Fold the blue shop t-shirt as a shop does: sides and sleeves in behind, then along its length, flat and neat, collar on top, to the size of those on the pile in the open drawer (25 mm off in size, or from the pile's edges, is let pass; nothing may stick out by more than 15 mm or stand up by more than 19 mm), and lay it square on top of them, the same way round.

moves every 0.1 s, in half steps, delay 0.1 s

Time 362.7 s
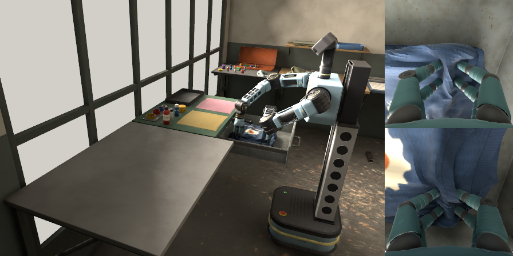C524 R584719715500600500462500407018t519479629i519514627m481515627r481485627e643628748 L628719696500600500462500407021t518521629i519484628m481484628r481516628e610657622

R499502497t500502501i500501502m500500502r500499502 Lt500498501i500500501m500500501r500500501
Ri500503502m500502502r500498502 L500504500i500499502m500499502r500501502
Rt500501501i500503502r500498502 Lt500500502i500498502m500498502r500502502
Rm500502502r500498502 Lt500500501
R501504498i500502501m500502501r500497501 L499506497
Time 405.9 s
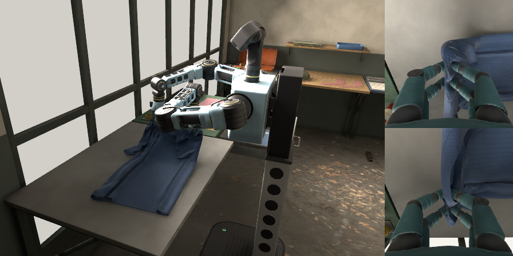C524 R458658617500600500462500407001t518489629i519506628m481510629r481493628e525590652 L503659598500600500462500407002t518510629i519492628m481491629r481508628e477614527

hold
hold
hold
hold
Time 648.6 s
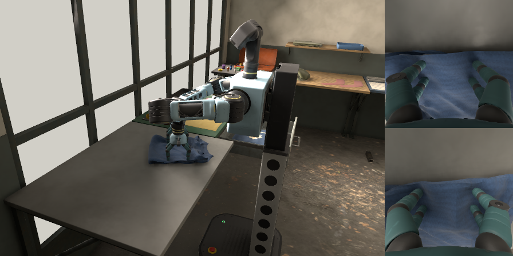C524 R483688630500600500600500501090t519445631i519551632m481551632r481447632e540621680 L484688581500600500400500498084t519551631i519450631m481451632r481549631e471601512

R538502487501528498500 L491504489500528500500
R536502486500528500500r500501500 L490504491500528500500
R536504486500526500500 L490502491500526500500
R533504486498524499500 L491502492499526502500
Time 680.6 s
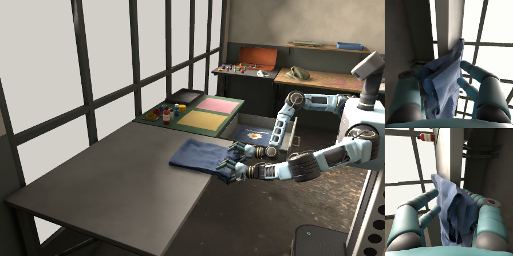C524 R556692601409522536520598492034t519474630i519524630m481524630r481476630e638622621 L537692554409522536480402508034t519527631i519476631m481476631r481524630e602635473

R506492499t500505499i500492498m500492498r500509498 L508490498498500499500t500482494i500526490m500526490r500475491
R506492499498500499500t500502501i500500501m500500501r500500501 L507490500498500499500t500481493i500526488m500527488r500474488
R506492499t500505499i500492498m500491498r500509498 L507492500t500489497i500515494m500516494r500484494
R506492499499500497500t500502501i500500501m500500501r500499501 L506492499499500497500t500494499i500507498m500509497r500489496e498486499
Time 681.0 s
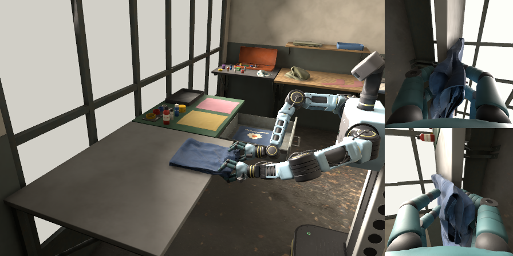C524 R556691601410523536521597491025t519478630i519520630m481520630r481481630e638620621 L538690554410523536479403508004t519513627i519493625m481491626r481511627e602634473

R506492499499500497500t500506498i500490497m500490497r500510497 L507494497t500497500i500503500m500505499r500493498
R504494501t500511496i500483494m500483494r500517493 L506494499t500499500i500501501m500503500r500496499
Rr500517494 L504496501498500499500t500500501i500499502m500501501r500498500
Rt500505499i500493498m500492498r500508498 Lt500501501i500498502m500499501r500499501
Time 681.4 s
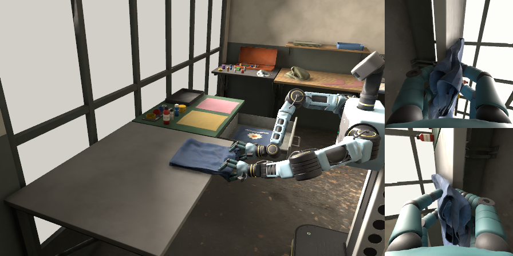C524 R557690601410524536522597491005t519487628i519508627m481511628r481489628e638619621 L539690554410524536478403508006t519514629i519491628m481490628r481512629e602633472

Rt500501501i500500501m500497500r500505499 Li500498502m500499501r500500501
Rt500500502i500502502m500499501r500503500 Li500498501m500499501
Ri500502502m500500501r500502500 Lt500501501i500498501m500499501r500501500
Ri500502501r500501500 Lm500499501
Ri500501501r500501500 Lm500499501
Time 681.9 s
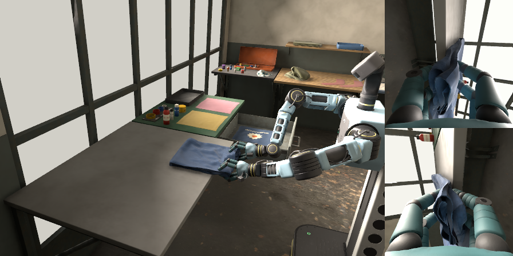C524 R557690601410524536522597491010t519486630i519512630m481513630r481488630e638619621 L539690554410525536477403509012t519516631i519487630m481486631r481514630e602632472

Rm500499500
hold
Rt500499500m500500501r500501500 Li500499500
Rt500501500i500498500m500497500r500503500 Lt500498500i500502500m500503499r500498500
Rt500507497i500489495m500488495r500513495 Lt500492497i500511496m500512495r500488496
Rt500515493i500478489m500477488r500523488 Lt500485493i500522489m500522488r500478489
Rt500518491i500474485m500472484r500529483 Lt500481491i500527484m500527484r500472484
Rm500473484
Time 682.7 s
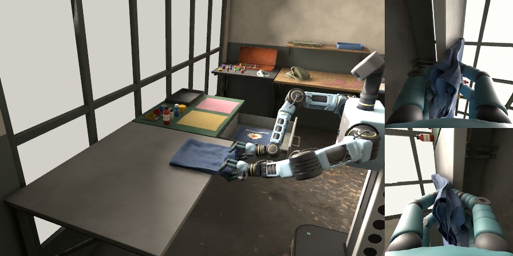C524 R557690601410524536522597491003t519488629i519508629m481510630r481490630e638619621 L539690554410525536477403509003t519511629i519492629m481490629r481510629e602632473

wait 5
R502490501498500496500 L500490500499500497500
R502482501497500493500 L500482500496500495500
R501476503496502492500 L499474502496500492500
R501472503497502491500 L498470503495500489500
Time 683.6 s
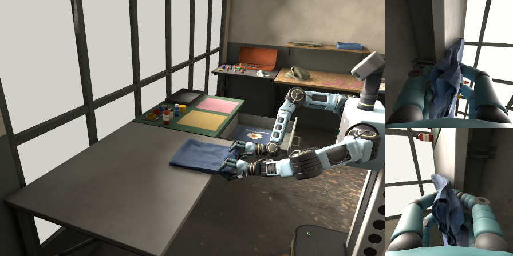C524 R557688601411527536525596490003t519488629i519508629m481510630r481490630e638617623 L539688554411527536475404510003t519511629i519492629m481490629r481510629e602631472

R499468502495500489500 L498468503495500489500
R499464502495500487500 L498464503496500488500
R499460502495500487500 L499462502495500487500
R502460501495500487500 L498458503495500487500
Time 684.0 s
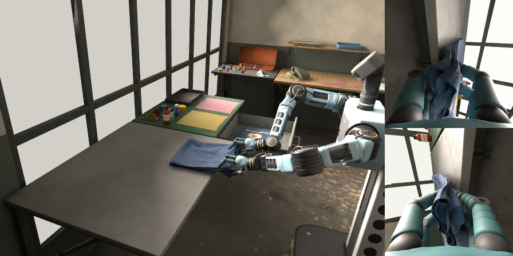C524 R556683601413534535531594487003t519489629i519508629m481510630r481490630e640612625 L538683554413534535469406512003t519511629i519492629m481490629r481510629e602626470

R502456501493500486500 L498456503493502486500
R502454501494500484500 L498454503493502486500
R500452500494500484500 L501450503494500484500
R501450503494500484500 L501448503494500484500m500527484
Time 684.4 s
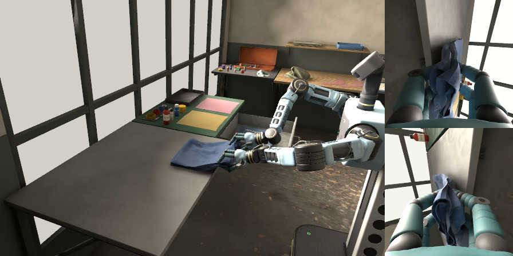C524 R556677601416542534539591484003t519489629i519508629m481510630r481490630e642606628 L537677554416542534461409516003t519511629i519492629m481490629r481510629e603621469

R500446500492500483500 L501446503492500483500
R501444503492500483500 L499444502492500483500
R502442501492500483500 L499442502492500483500
R502440501494500484500e519462508 L500440500492500483500
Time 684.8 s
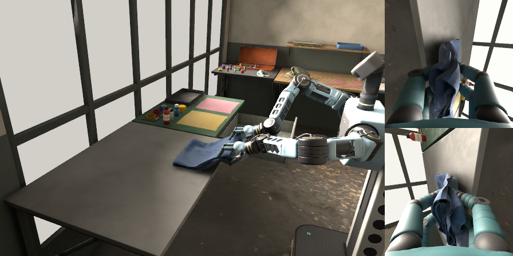C524 R556669601420551533547586481003t519489629i519508629m481511630r481491630e645600631 L537669554420551532453414519003t519511629i519492629m481490630r481510629e604614468

R503440499494500484500e520462506 L502440501494500484500
R503438499494500484500 L504438501494500484500e509454504
R504436501493500486500 L504436501493500486500e509454508
R504434501493500486500 L504434501493500486500e510456507
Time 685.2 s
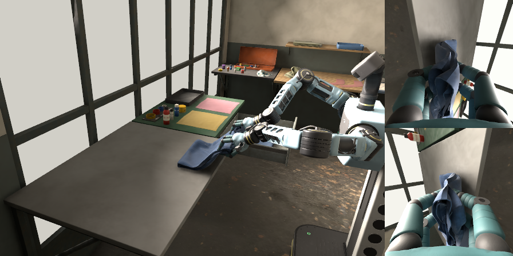C524 R556659601425559531555581478003t519489629i519508629m481511630r481491630e648594632 L537659554425559531445419522003t519510629i519491629m481490630r481510629e605607469

R504434501493500486500 L504432501493500486500e509460508
R504432501494500484500 L504432501494500484500i500526484e509464508
R506434499494500484500m500472483 L507434500494500484500
R506434499494500484500 L507434500494500484500
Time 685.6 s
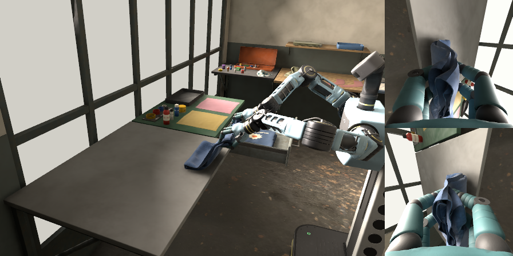C524 R557649601431566529561575475003t519489629i519508629m481511630r481491630e651590633 L538649554430566528439425525003t519510629i519491629m481490630r481510629e607601469

R508438498493500486500i500475485 L507436500493500486500
R508438498493500486500 L507438500493500486500
R508440498493500486500 L508440498493500486500
R508442498494500484500 L511442498494500484500
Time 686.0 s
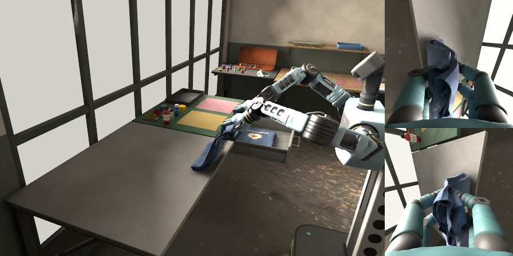C524 R558640601436573526567569472003t519489629i519508629m481511630r481491630e652588633 L539640554436572526433431527003t519510629i519491629m481490630r481509629e608597471

R510446500494500484500 L511446498494500484500r500474485
R512450496494500484500 L514448497494500484500
R514452497493500486500 L514450497493500486500
R515454496493500486500 L517452497493500486500e504478519
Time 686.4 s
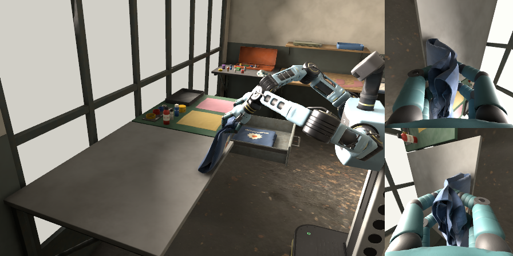C524 R559632600443579523573562470003t519489629i519508629m481511630r481491630e653587632 L540632553443579523427438529003t519510629i519491630m481490630r481509629e608594473

R518456495495500487500 L517456497493500486500e504478519
R518458495495500487500 L518458495495500487500e505480518
R518460495495500487500 L516460494495500487500
R518464495496500488500 L516464494495500489500
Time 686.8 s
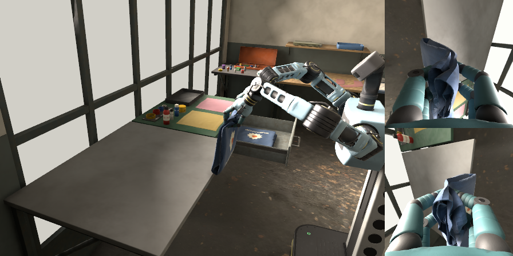C524 R561626599449584521577555468003t519489629i519508629m481511630r481491630e653585631 L543626552449583521423445531003t519510629i519491630m481490630r481509629e609591475

R516468494495500489500 L518466495495500489500
R515470496495500489500 L517468497495500489500
R515472496495500489500 L517472497495500489500
R515476496497500491500 L514476497497500491500
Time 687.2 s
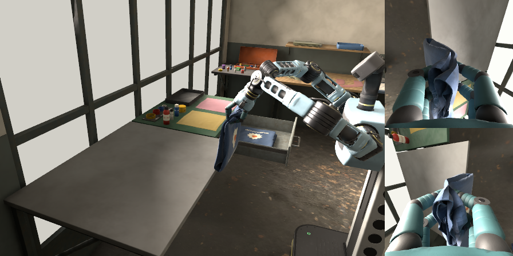C524 R564621598454587519580549467003t519489629i519508629m481511630r481491630e653585629 L545621551454587519420450533003t519510629i519491630m481490630r481509629e610589477

R511482498 L511482498
hold
L504494501498500499500
hold
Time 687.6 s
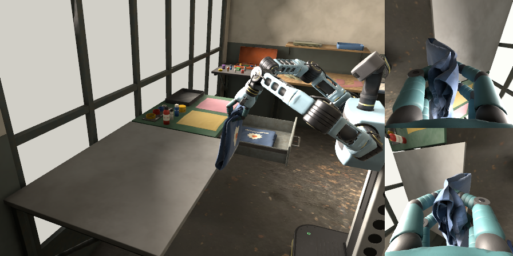C524 R565619598457588518582547466003t519489629i519508629m481511630r481491630e653584628 L546619551456588518418453533003t519510629i519491630m481490630r481509629e610588478

hold
hold
hold
hold
